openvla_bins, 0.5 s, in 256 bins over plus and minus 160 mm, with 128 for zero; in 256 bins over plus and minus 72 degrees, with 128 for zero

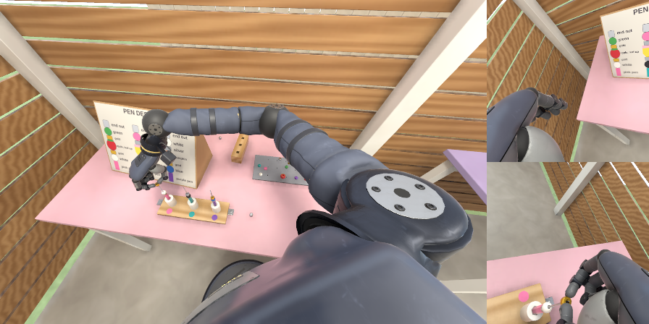R -286 76 539, 6 59 81, -82 48 -29, 2, tips 18 34 107, 18 57 108, 7 44 66, -10 41 59, -21 41 54. L -514 72 177, 0 62 79, 56 65 -51, 96, tips 15 12 123, 21 -106 124, 4 -106 125, -13 -107 122, -28 -104 102. Base. Head -34 52. Camera 625, 0 -62 -79

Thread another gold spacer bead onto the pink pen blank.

128 148 154 128 128 128 0 128 128 128 128 128 128 128 128 128 128 128 128 128 128 128 128 128 128 128 128 128 255 128 128 128 128 128 128 128 128 128 128 128 128 128 128 128 128 128 128 128 128
